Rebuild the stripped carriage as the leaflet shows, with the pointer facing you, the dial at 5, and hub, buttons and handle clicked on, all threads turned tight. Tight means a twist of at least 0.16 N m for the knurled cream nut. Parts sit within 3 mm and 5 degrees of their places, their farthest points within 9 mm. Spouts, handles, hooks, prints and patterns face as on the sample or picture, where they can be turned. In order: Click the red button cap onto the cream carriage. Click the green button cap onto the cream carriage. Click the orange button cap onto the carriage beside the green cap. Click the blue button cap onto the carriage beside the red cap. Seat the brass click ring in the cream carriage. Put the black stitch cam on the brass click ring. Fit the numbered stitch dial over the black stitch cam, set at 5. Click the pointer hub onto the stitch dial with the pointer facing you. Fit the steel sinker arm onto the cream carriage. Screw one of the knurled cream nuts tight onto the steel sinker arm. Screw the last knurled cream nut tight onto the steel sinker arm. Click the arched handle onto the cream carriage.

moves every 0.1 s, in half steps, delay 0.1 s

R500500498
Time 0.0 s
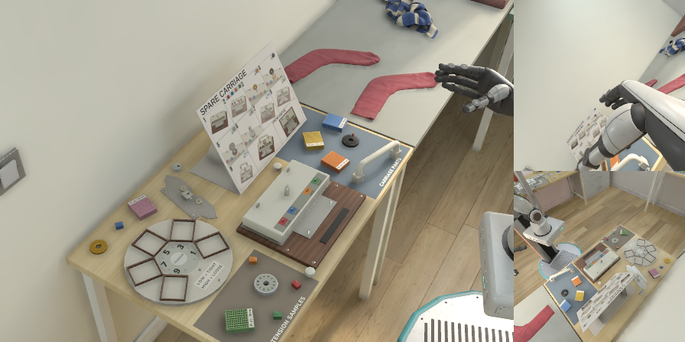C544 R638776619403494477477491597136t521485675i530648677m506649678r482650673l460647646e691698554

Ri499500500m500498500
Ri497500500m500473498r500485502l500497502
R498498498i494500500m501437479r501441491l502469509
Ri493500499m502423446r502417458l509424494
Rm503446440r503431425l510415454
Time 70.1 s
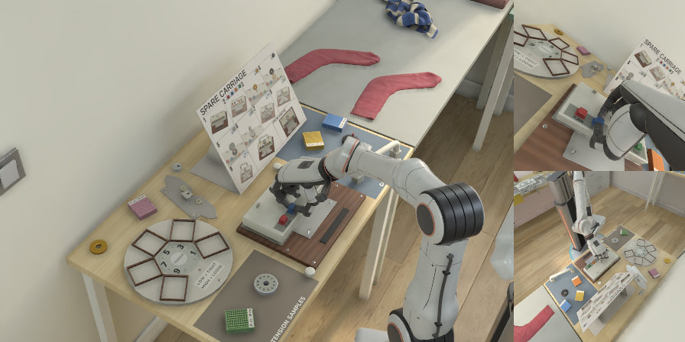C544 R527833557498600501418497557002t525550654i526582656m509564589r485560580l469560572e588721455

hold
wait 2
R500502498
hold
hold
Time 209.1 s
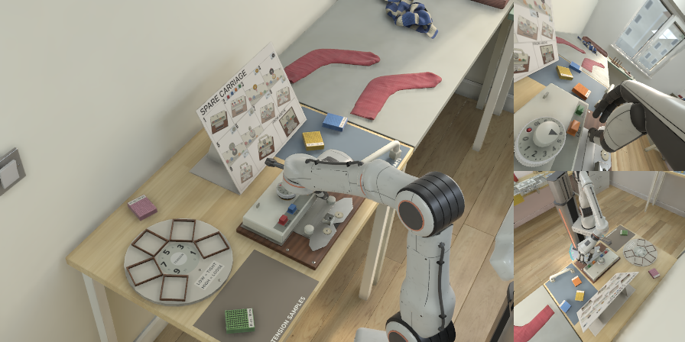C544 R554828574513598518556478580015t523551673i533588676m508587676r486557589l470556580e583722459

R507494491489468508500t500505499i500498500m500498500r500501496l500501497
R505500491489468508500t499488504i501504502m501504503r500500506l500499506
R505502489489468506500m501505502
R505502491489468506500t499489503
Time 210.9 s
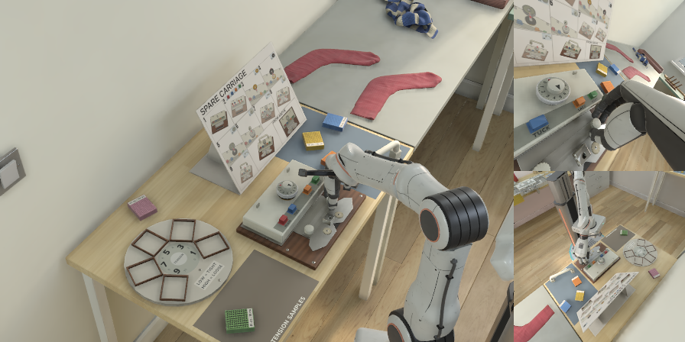C544 R555834570500600499509501600020t522545677i534587679m509586678r486557594l470556585e589721452

Rt500505498i499495498m500498499
Rt502520494i498488496m499492496r500500497l500500497
Rt503534488i497482494m499487493r500500496
Rt503528491i497485495m499490495r500500496l501500496
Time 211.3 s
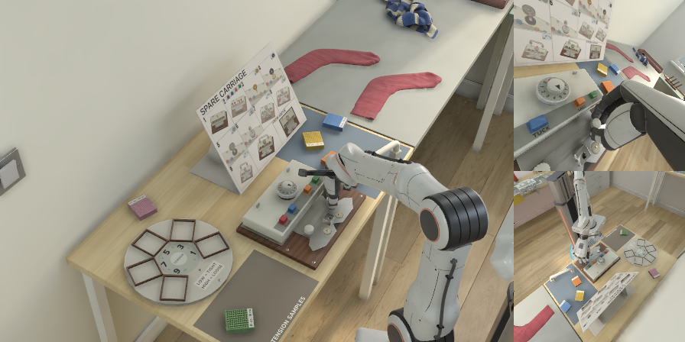C544 R555834570500600499509501600016t521547676i534585678m509583677r486557592l470556583e589721452

Rr500500496l501501496
Rr499500496
R500498500500502500500t505528490i497484495m500490496r499500496l501501497
R500498500500506500500t505532488i496482494m500488495r500501496l500501497
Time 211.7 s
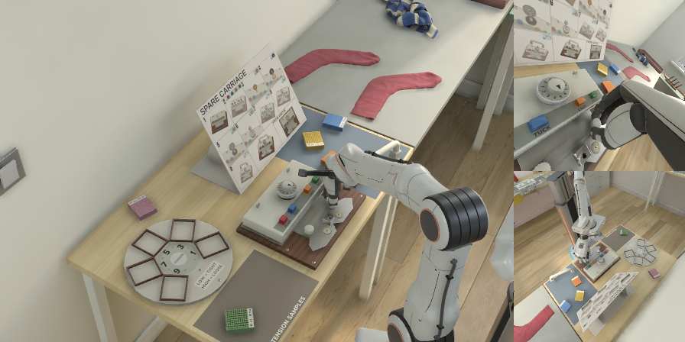C544 R555834570500600499509501600014t520548676i534585678m509582677r486557586l470557578e589721452

R500498500500516500500r500501496l500501497
R500498500500534500500t505526491i497485495m499491496r500501496l500501497
R500498500500546500500l500501497
R500500500500550498500t507527490i497485494r499502498l500501497
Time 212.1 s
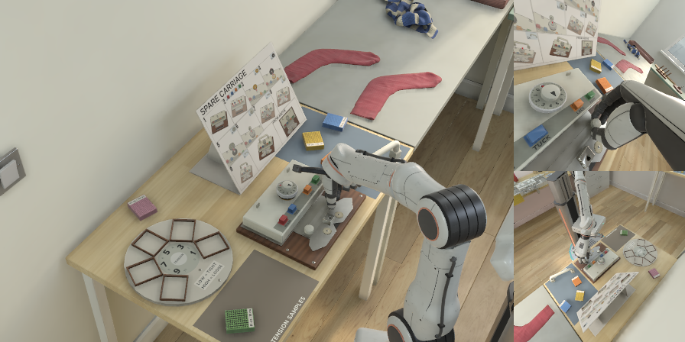C544 R555834570499600499526501596015t518548676i534584678m509583677r486558582l469558575e588721453

R500500500500550498500t508530489i497484494m499488495r499502498
R500500498500550498500t510533488i496483494m500487494
R500498498498552498500t511534487i496483494m500485493r500502499
R500500500498552500500
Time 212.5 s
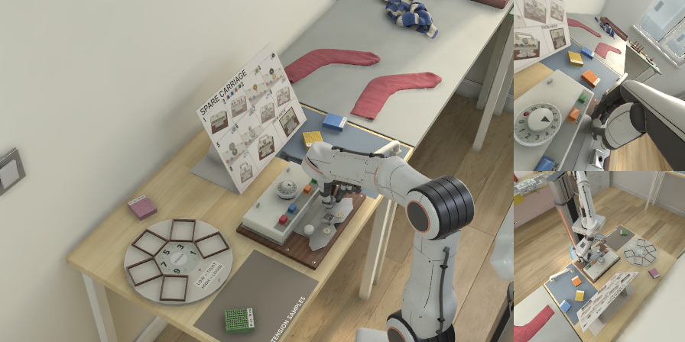C544 R554834570499600500560500580013t516549676i535583678m509583677r486560580l469559572e584722459

R500500500498550500500t513532487m499486493
R500500498498550498500t514531488i496485494
R500500498498550498500t515530489m499487494
R500500500498550500500
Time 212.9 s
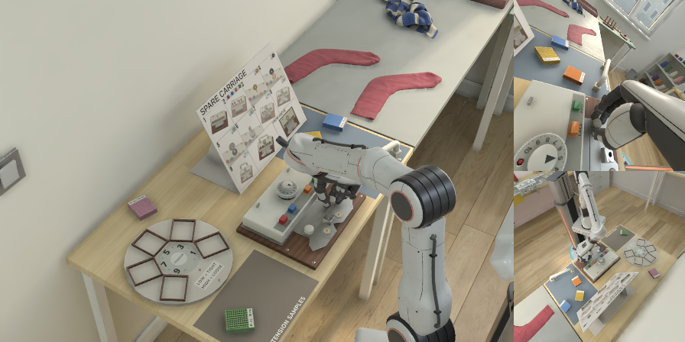C544 R554834570500600501588500548013t514549675i534582678m509584677r486561580l469559572e577725470

R500500498498552500500t516529490
R500500498498552500500t518528490i497486495
R500500498496544501500
R500500498498532500500t519528490
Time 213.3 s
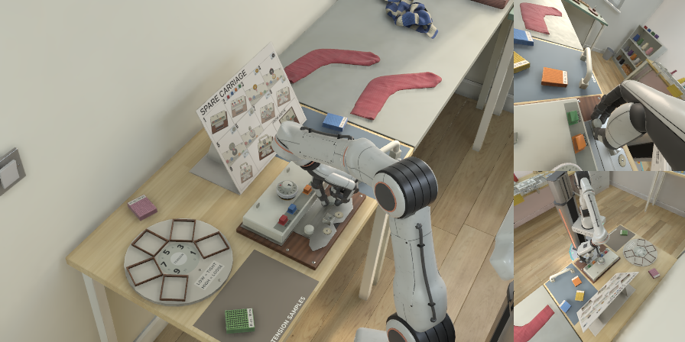C544 R554834571500600501598500518012t514550675i535582678m509584677r486561580l469559572e573728477

R500498498500496500500t520527490
hold
hold
Rt520528490i495485494
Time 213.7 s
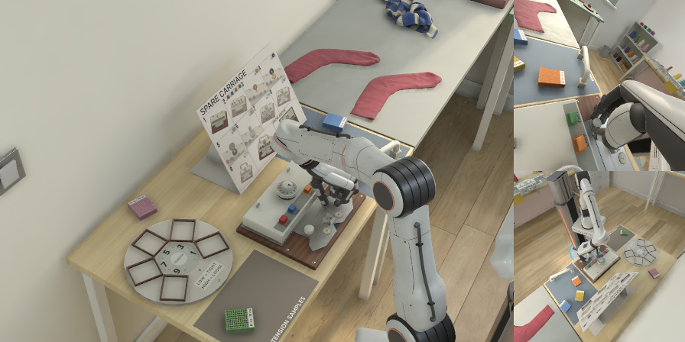C544 R554834570500600501599500517013t515550675i535583678m509584677r486561580l469559572e572728478

hold
Rt515522492i496488495m499489495
Rt506509498i498495498m500496498
R500496498t500499500i501500500m500501500
Ri500501500
Rt501498500i500502500m500501500
Rt501498500i500502500m500501500
Rt502495500i500506500m500504499r500499501l500499501
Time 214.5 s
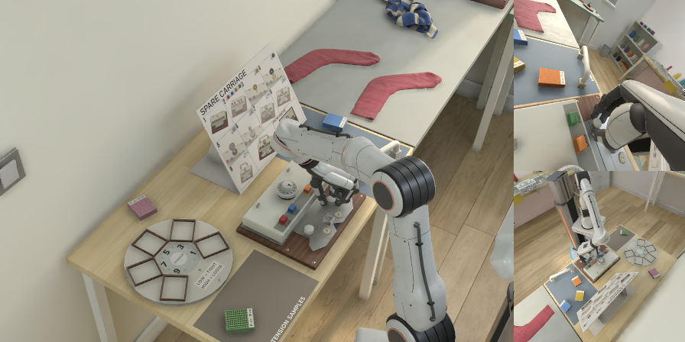C544 R554834570500600500599500516018t515547676i536585678m509587678r486561580l469559572e572728479

Rt504495501i499507500m500505500r500499502l501498505
Rt504496501i498506500m500504500r500497509l500498504
R502484500502498500500t504499501i498501500m500500501r500498506l501498508
R504466501502496500500m500499500r500499504l501499505
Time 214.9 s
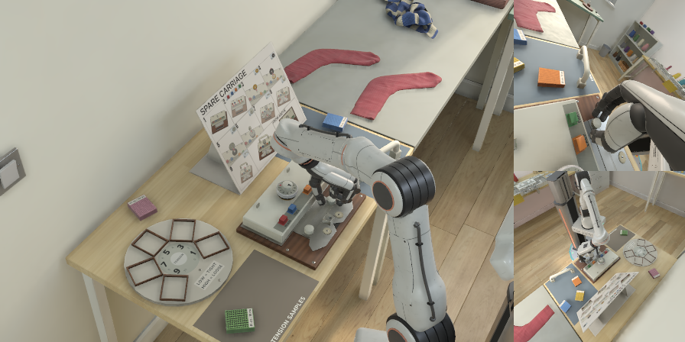C544 R554834570500600500599500516029t519542676i535592678m509592678r486558586l469557576e572728479

R509448505504486499500t502500500r500500503l501500504
R514438510508476497500t501498500i500501500m500502500l501500502
R518434512509468495500t501496500i500503500m500504500r500500503l500500503
R518438512509466495500m500503500r500500503
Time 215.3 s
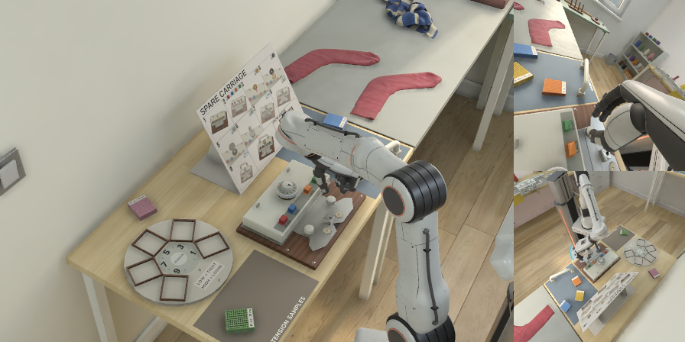C544 R557821573501600505595497532031t521540677i534592678m509593678r486558590l470556582e577725470

R518442512511464492500r500500503l500500502
R518446512511464492500l501499501
R518452514509464493500r500499502
R518456516509466491500
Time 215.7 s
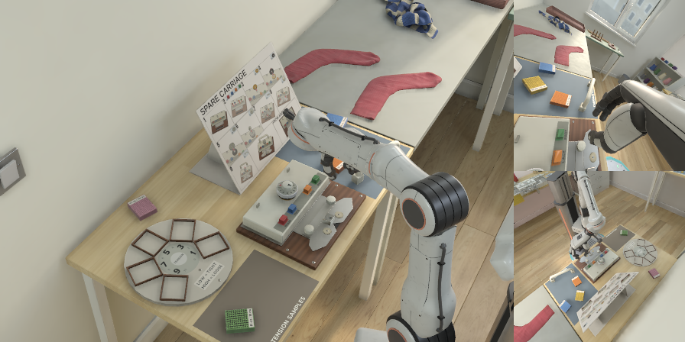C544 R561809576504599512582490557034t521539677i534594678m509594678r486557593l470555585e584722459

R520458515509466491500
R521462517507464493500
R525466521507464493500
R527472522505464491500
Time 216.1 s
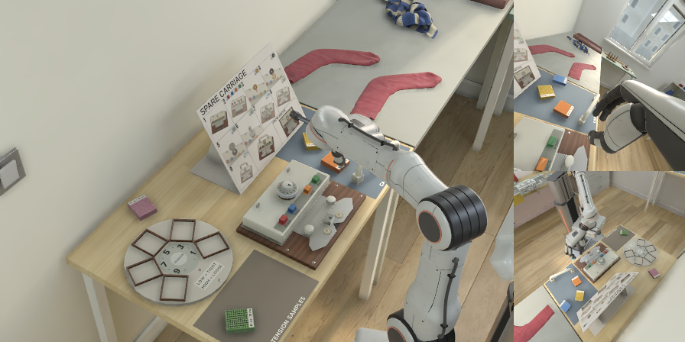C544 R566801581506598518562482576034t521539677i534594678m509594678r486557594l470555585e589721450

R528476524503466492500
R530478526501464494500
R530482528499464496500
R533486530499464496500
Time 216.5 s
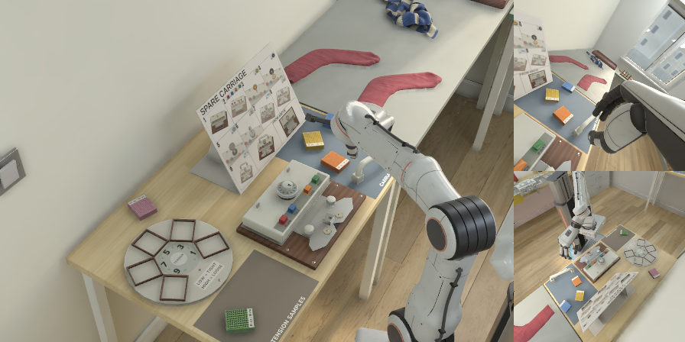C544 R571797586506598519541480589034t521539677i534594678m509594678r486557594l470555585e591721446

R533490530503462495500
R534492527506464499500
R532494524506468501500
R527498522506472501500
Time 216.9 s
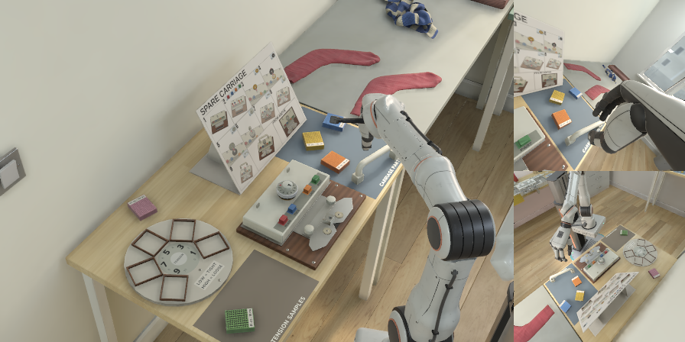C544 R579795593502598522512478597034t521539677i534594678m509594678r486557594l470555585e591721445

R523500519506476501500
R523500519506478501500
R523500519506480501500
R523502519506480501500
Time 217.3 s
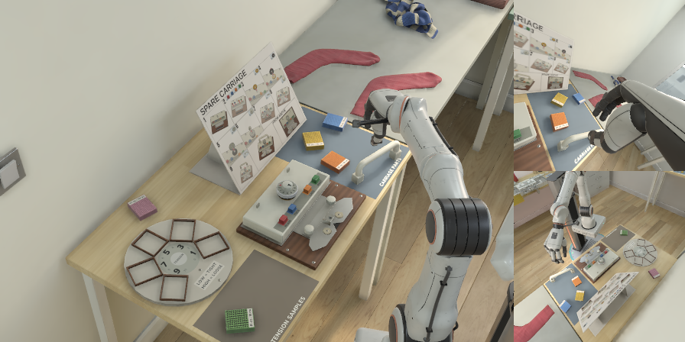C544 R583795597498597525495475597034t521539677i534594678m509594678r486557594l470555585e590721448

R521502517506478501500
R521504519504478501500
R523504521504478501500
R525508521506476501500
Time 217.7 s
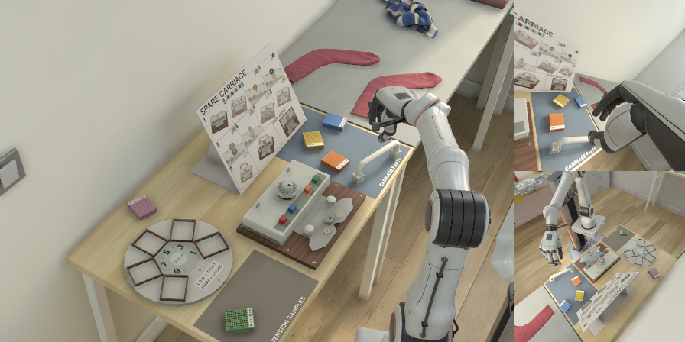C544 R588796601493596527479472594034t521539677i534594678m509594678r486557594l470555585e591721454

R530512524507472503500
R532520528507466503500
R532534528508464503500
R528548524508464503500
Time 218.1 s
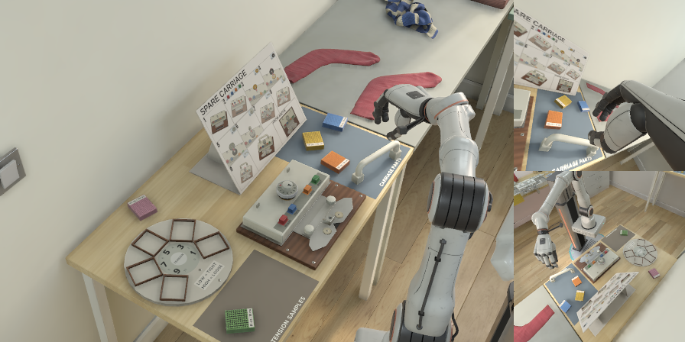C544 R595801607485594529458467585034t521539677i534594678m509594678r486557594l470555585e595723467

R521556517507468503500
R514556510505474503500
R507546505503482504500
R504530501502490502500
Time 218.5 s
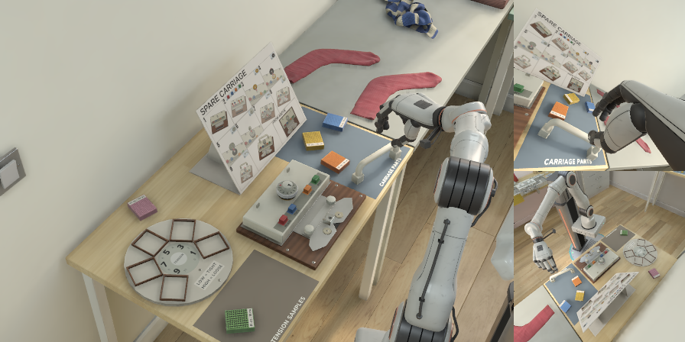C544 R598811610478593529444463574034t521539677i534594678m509594678r486557594l470555585e601727478

R500512500
R500502498500498500500
hold
hold
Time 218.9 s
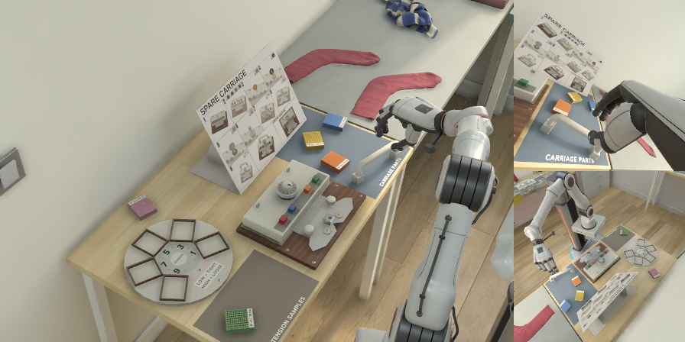C544 R598814610476593529441463572034t521539677i534594678m509594678r486557594l470555584e603729482

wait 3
R497498496
hold
hold
R498498498
hold
hold
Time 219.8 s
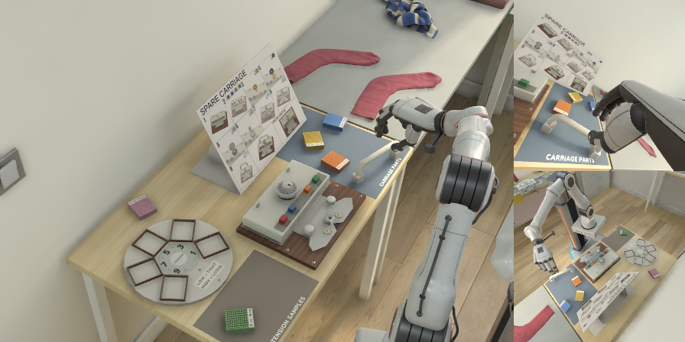C544 R598814610476593529441463572034t521539677i534594678m509594678r486557594l470555584e603728482

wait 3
R488504498
R475510496
R475526496500498500500
R486540498
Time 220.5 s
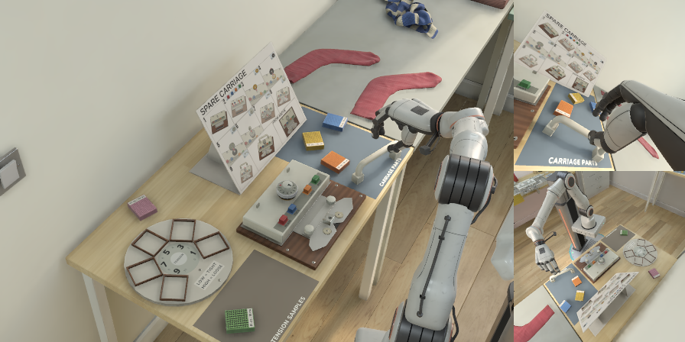C544 R594817610476593528441463572034t521539677i534594678m509594678r486557594l470555584e602728482

R494544499502498500500
R498538498
R500528498
R500520498
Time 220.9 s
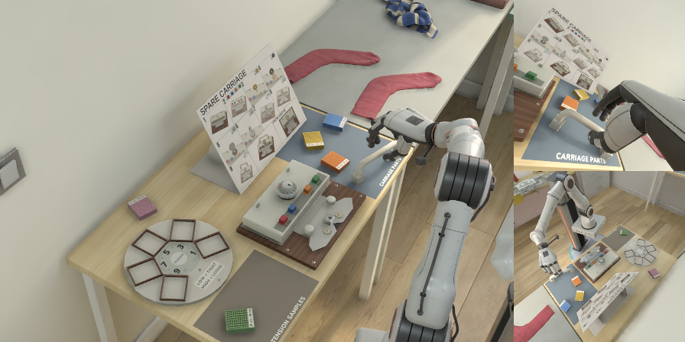C544 R593826610476593529440462571034t521539677i534594678m509594678r486557594l470555584e603730485

R500508498
hold
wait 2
Rt500505500i500494500m500495500
hold
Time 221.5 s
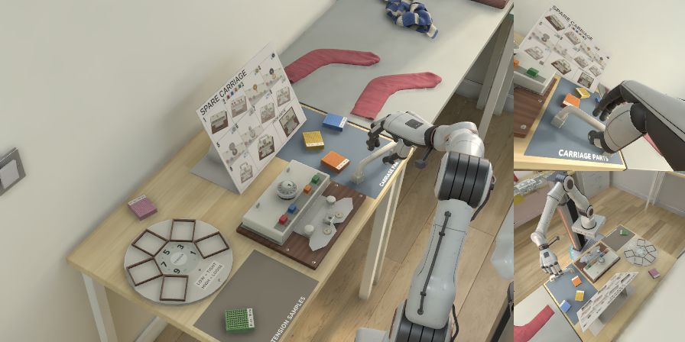C544 R593827610476593529440462571034t521539677i534594678m509594678r486557594l470555584e603730486

Rt500505500i500494500m500495500
Rt500504500i500494500m500495500
Rt500504500i500494500m500495500
Rt500504500i500494500m500495500
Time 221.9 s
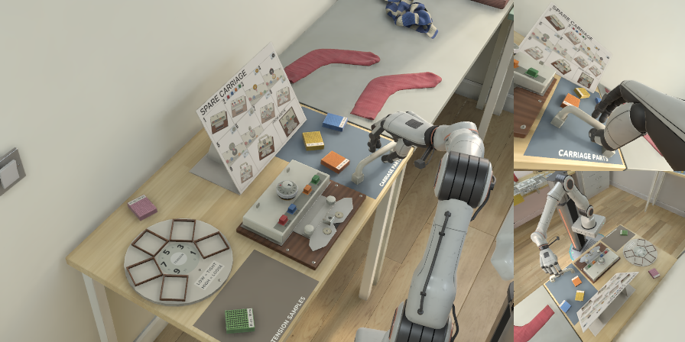C544 R593827610476593529440462571022t522544677i534587678m509588678r486557594l470555584e603730486

Rt500504500i500499500m500495500
Rt499500500m500495500
Rt500505499i499495499m500498499
Rt501515495i498489497m500494496r500501497l500501497
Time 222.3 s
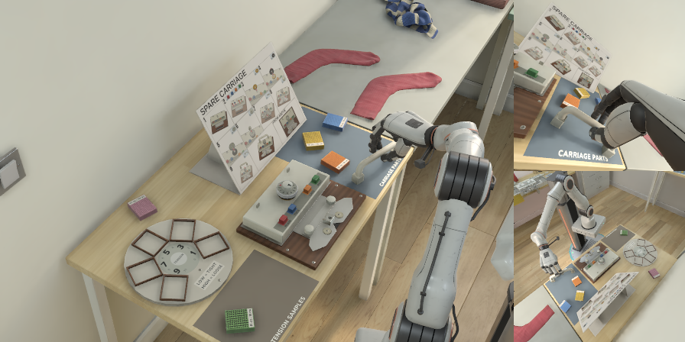C544 R593827610476593529440462571016t522546677i534584679m509583679r486557594l470555584e603730486

Rt502526491i497486495m499490494r500500496l501500496
Rt503528490i497485494m499488494r500500496l501501496
Rr500500496l501501496
Rr500500496l501501496
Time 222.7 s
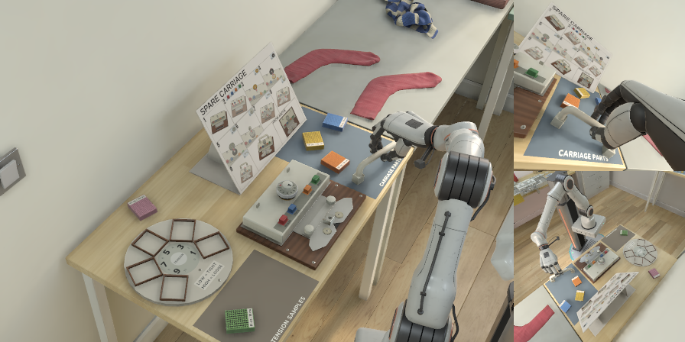C544 R593827610476593529440462571012t521549676i534582678m509582677r486557589l470556580e603730486

Rr500501496
Rr500501496l500501497
hold
R498494498r499501496l500501497
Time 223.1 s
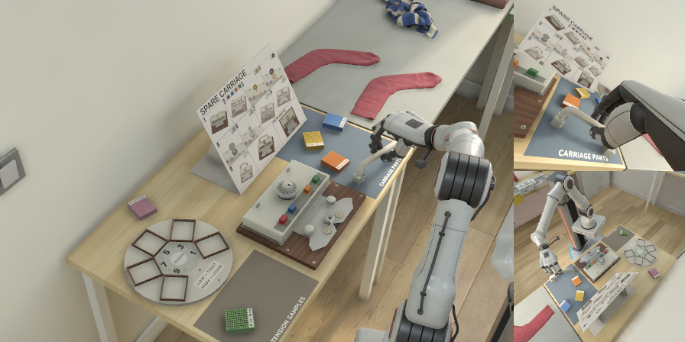C544 R593827610476593529440462571012t521549676i534582678m509582677r487558584l470558576e603730486

R498488498
R496478499r499501497l500501498
R494470499
R482462499502498500500r500502498l500501499
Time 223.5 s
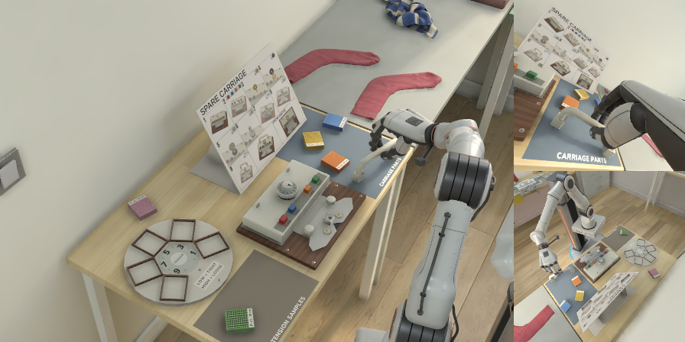C544 R593823610476593529440462571012t521548676i534582678m509582677r486559581l469559573e602729484

R464454501
R446444502504496499500
R432436502508492501500
R419434496510490501500
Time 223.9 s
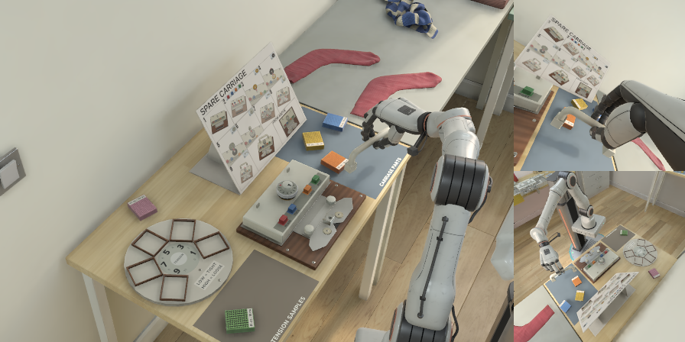C544 R584813611475592531438461568012t521548676i534582678m509582677r486560580l469559572e600728481

R409446487510490503500
R402458478510490503500
R399472470508488503500
R400480464507488503500
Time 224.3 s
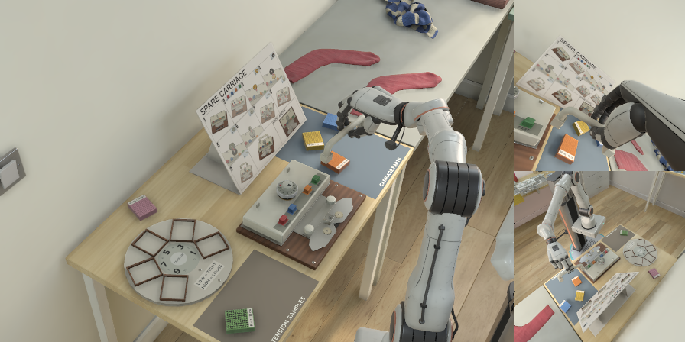C544 R564803608472589535434455560012t521548676i534582678m509582677r486560580l469559572e594725474

R401488460505488503500
R401492458503486504500
R399496456500486502500
R402500453498488502500
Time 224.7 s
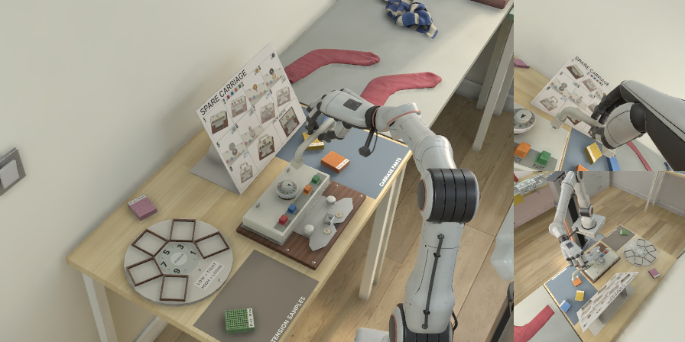C544 R539801599467588534429453552012t521548676i534582678m509582677r486560580l469559572e590723467

R404504451494488501500
R409508446488488498500
R421514441485490496500
R441518442489492495500
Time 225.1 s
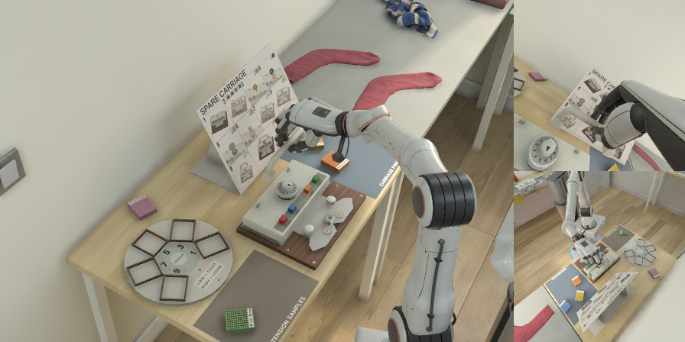C544 R519803587467591525424459549012t521548676i534582678m509582677r486560580l469559572e587723464

R466524446492494497500
R486522456494496499500
R495518466
R497508480498498500500
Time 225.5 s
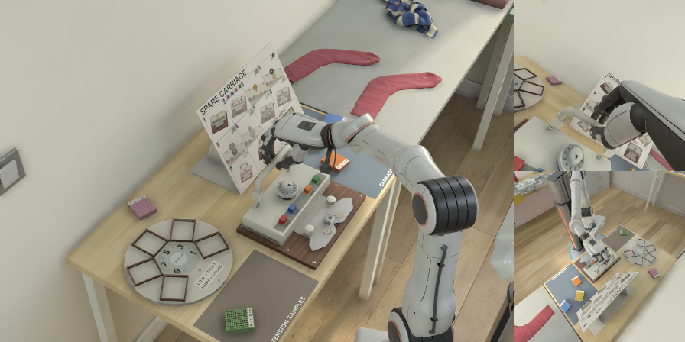C544 R515807578468592521422462549012t521548676i534582678m509582677r486560580l469559572e587722461

R499504492
hold
hold
hold
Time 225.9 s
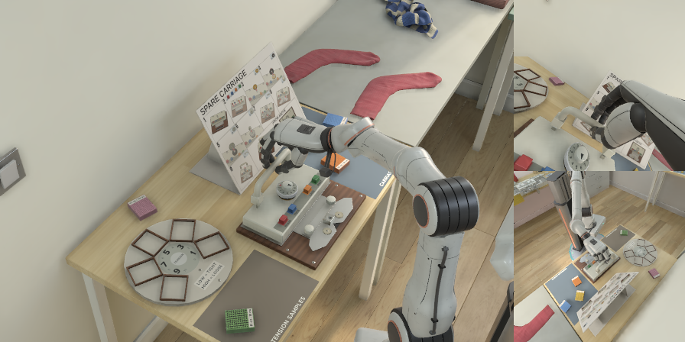C544 R514809576468593520421462549012t521548676i534582678m509582677r486560580l469559572e587722460

hold
hold
R502498500
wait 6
R502500498500502500500
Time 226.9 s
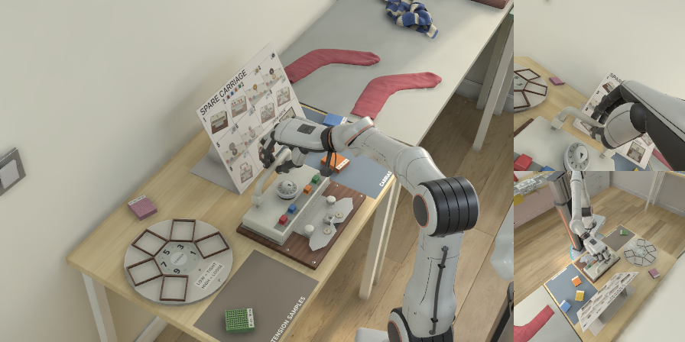C544 R514808576468593520421462549012t521548676i534582678m509582677r486560580l469559572e587722460

R502506498500504498500
R502508498
R500510500498504498500
R500510500
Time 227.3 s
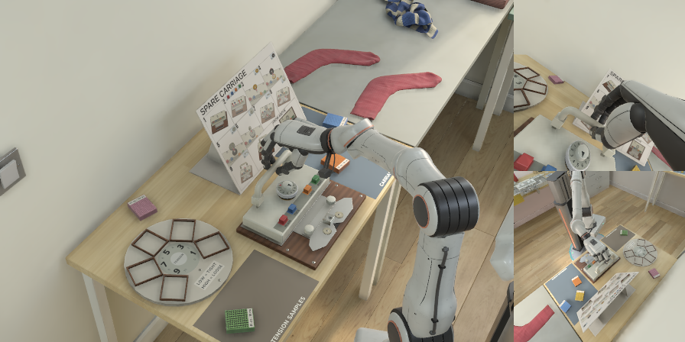C544 R515810576469593520422464551012t521548676i534582678m509582677r486560580l469559572e587722460

R500510498
R502510498
R502510500
R500512500
